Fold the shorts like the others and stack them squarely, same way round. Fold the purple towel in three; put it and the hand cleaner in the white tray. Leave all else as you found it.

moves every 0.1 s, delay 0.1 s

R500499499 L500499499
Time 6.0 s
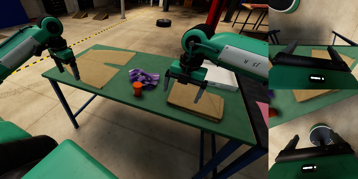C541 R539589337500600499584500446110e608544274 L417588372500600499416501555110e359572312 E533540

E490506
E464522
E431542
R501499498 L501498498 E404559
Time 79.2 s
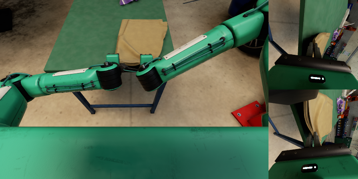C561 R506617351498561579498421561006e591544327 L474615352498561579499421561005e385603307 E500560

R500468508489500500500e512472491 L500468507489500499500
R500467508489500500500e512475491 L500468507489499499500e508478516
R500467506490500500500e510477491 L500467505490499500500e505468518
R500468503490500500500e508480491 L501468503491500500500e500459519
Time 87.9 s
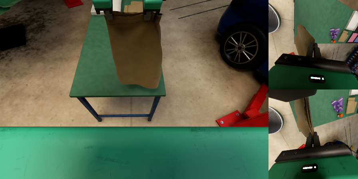C561 R506569358498592539497461592006e598517316 L473568358499592539497461592005e386544321 E500560

hold
R500487497 L500487497501500500500e500487498
R500476495501500500500 L500476495502500500500e499473495
R500471493502500500500 L501470493502500500500e499467493
R501471493503500499500 L501471493502501500500e499470492
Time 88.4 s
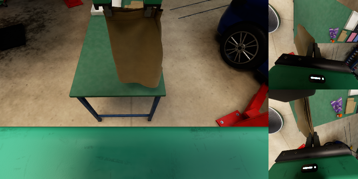C561 R506563357498592540497460592006e598513314 L473562357499591540497460591005e386535318 E500560

R501471494 L500472494502501500500e500478494
R500474495502501500500 L500474496502500500500e502484496
R500484497 L500483498
L500494498501500500500
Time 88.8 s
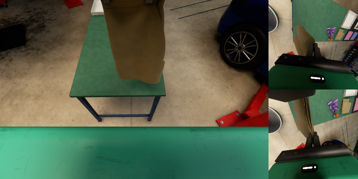C561 R506552356499590543498457590006e597509312 L473550356499590543498457590005e386526317 E500560

hold
hold
hold
hold
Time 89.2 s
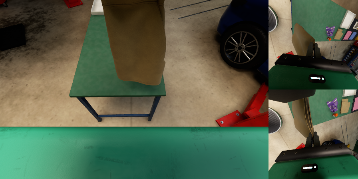C561 R506551356499590543498457590006e597508312 L473550356499590544498456590005e386526316 E500560

L500498498
L500498498
hold
hold
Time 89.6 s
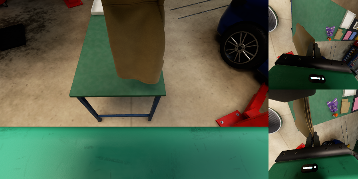C561 R506551356499590543498457590006e597508312 L473550356499590544498456590005e386526316 E500560

hold
B500498501
B501495504
B501491507
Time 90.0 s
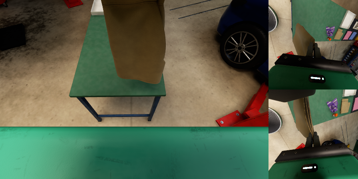C561 R506551356499590543498457590006e598508312 L473550356499590544498456590005e386526316 E500560

B502487510
B502483513
B503479516
B503474518
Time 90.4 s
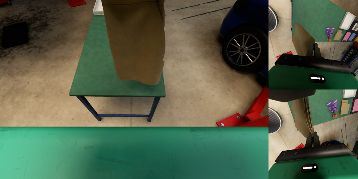C561 R506551356499590543498457590006e598509313 L473550356499590544498456590005e387526316 E500560

B504470521
B505467525
B506464527
B506461530
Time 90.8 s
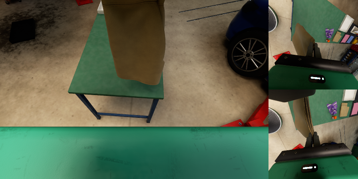C561 R506551356499590543498457590006e599509313 L473550356499590544498456590005e387526316 E500560

B506457532
B507453535
B508450537
B508448539
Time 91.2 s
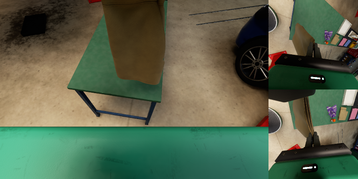C561 R506551356499590543498457590006e599509314 L473550356499590544498456590005e388526315 E500560

B508445541
B509442544
B510440546
B511437547
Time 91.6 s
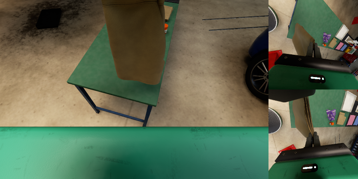C561 R506551356499590543498457590006e599509314 L473550356499590544498456590005e388526315 E500560

B511435548
B511433550
B512431552
B512430553
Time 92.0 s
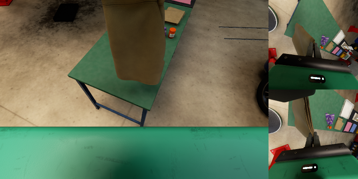C561 R506551356499590543498457590006e599509315 L473550356499590544498456590005e388526315 E500560

B512429554
B512428554
B513426556
B513425556
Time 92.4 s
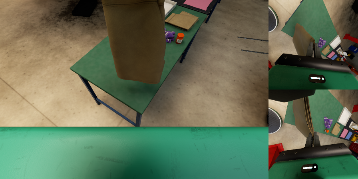C561 R506551356499590543498457590006e599509315 L473550356499590544498456590005e388526315 E500560

B513425556
B513425556
L500499498 B513425557
B513425557
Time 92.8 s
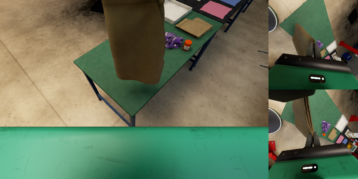C561 R506551356499590543498457590006e599509315 L473550356499590544498456590005e388526315 E500560

B513426556
B513425556
B513426555
B512428554
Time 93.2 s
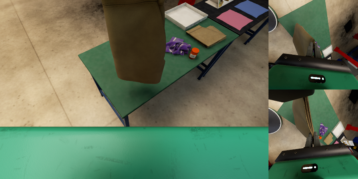C561 R506551356499590543498457590006e599509315 L473550356499590544498456590005e388526315 E500560

B512429554
B512430553
B512432551
B511434550
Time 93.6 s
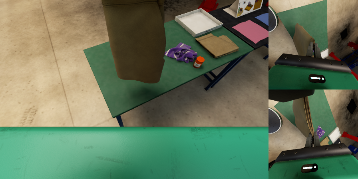C561 R506551356499590543498457590006e599509315 L473550356499590544498456590005e387526315 E500560

B511436548
B510437547
B510440545
B509443543
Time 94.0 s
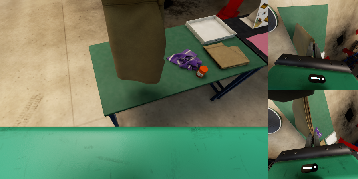C561 R506551356499590543498457590006e599509314 L473550356499590544498456590005e387526315 E500560

B509446540
B508448539
B507451537
B507455534
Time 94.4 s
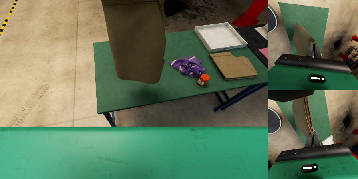C561 R506551356499590543498457590006e598509313 L473550356499590544498456590005e387526315 E500560

B507458531
B506461529
B505465527
B504469524
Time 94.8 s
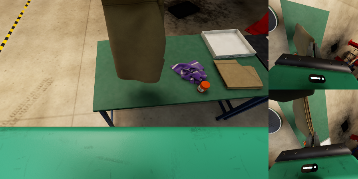C561 R506551356499590543498457590006e598509313 L473550356499590544498456590005e386526315 E500560

B504472520
B503476518
B503480515
B502484512
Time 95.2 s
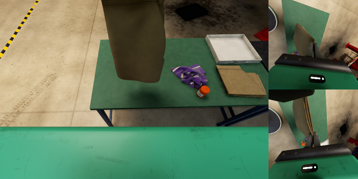C561 R506551356499590543498457590006e597508312 L473550356499590544498456590005e386526316 E500560

B502488509
B501492506
B500495503
B500497501
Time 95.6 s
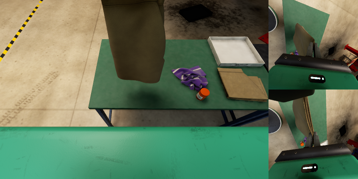C561 R506551356499590543498457590006e597508312 L473550356499590544498456590005e386526316 E500560

B502495500
B503489500
B504483499
B506478499
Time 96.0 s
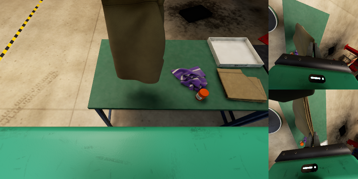C561 R506551356500590543498457590006e600509312 L473550356499590544498456590005e388526317 E500560

B507472499
B508466499
B510462499
B511457498
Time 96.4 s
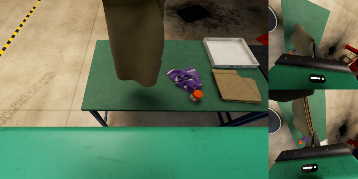C561 R506551356499590543498457590006e600509312 L473550356499590544498456590005e388526317 E500560

B512453498
B513448498
B514444498
B514441498
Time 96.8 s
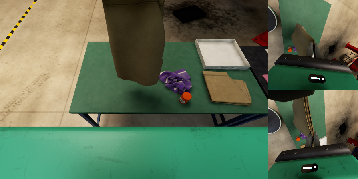C561 R506551356499590543498457590006e601509313 L473550356499590544498456590005e390526317 E500560

B515438498
B516435497
B517433497
B518431497
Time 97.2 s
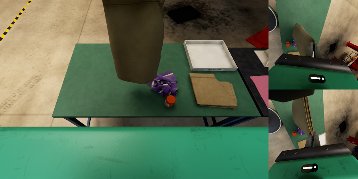C561 R506551356499590543498457590006e601509313 L473550356499590544498456590005e390526317 E500560

B518429498
B518429498
B518428497
B518428497
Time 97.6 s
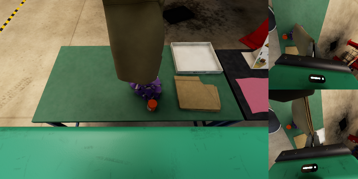C561 R506551356499590543498457590006e601508312 L473550356499590544498456590005e390526317 E500560

B518429498
B518430497
B517430497
B517432498
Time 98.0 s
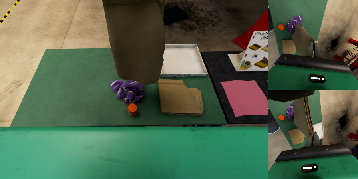C561 R506551356499590543498457590006e601508313 L473550356499590544498456590005e390526317 E500560

B516434498
B515437497
B515440497
B514444498
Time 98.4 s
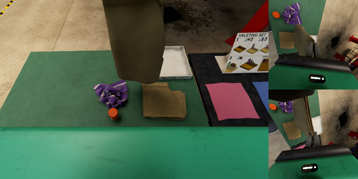C561 R506551356499590543498457590006e600508312 L473550356499590544498456590005e388526317 E500560

B513448498
B512452498
B512456499
B510461499
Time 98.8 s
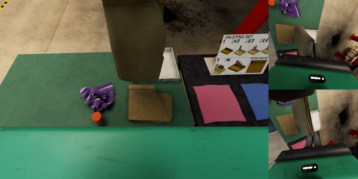C561 R506551356499590543498457590006e599508312 L473550356499590544498456590005e387526317 E500560

B509465499
B507471499
B506476499
B504482499
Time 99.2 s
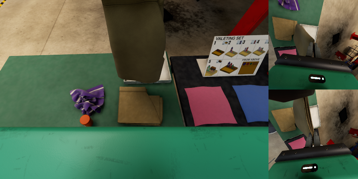C561 R506551356499590543498457590006e598508312 L473550355499590544498456590005e386526316 E500560

B503487500
B502493500
hold
hold
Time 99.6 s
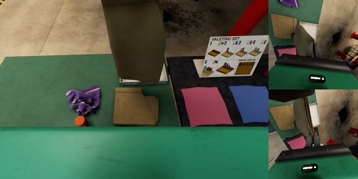C561 R506551356499590543498457590006e597508312 L473549356499590544498456590005e385526316 E500560

hold
hold
hold
hold
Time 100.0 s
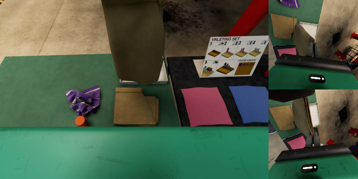C561 R506551356499590543498457590006e598508312 L473550356499590544498456590005e386526316 E500560

hold
hold
hold
R500499498
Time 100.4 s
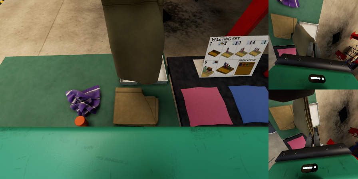C561 R506551356499590543498457590006e597508312 L473550356499590544498456590005e386526316 E500560

hold
hold
hold
hold
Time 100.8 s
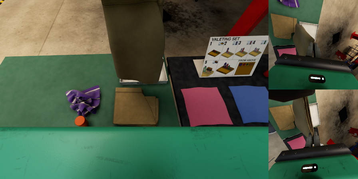C561 R506551356499590543498457590006e597509312 L473550356499590544498456590005e386526316 E500560

hold
hold
hold
hold
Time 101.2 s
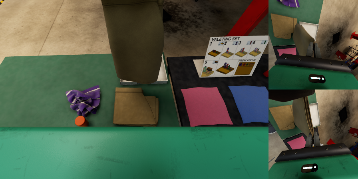C561 R506551356499590543498457590006e597509312 L473550356499590544498456590005e386526316 E500560

hold
hold
hold
hold
